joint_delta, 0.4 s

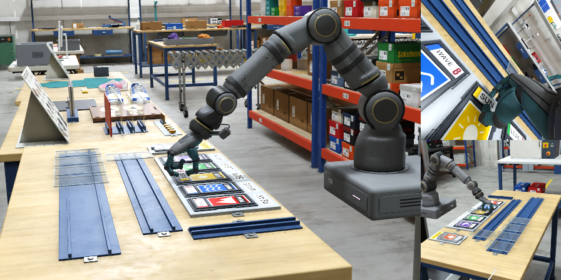R joints 16 30 12 101 -23 13 12, 580 -40 10, 0 -7 -100, 100 0 0, 10, tips 14 22 90, 15 52 92, 5 36 61. Torso joints 499. Base. Camera 849 1494 423, -21 -96 -20, -97 22 -2

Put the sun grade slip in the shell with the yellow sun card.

R492504492501496493506501t500499500i500501500m500500501 B500500500
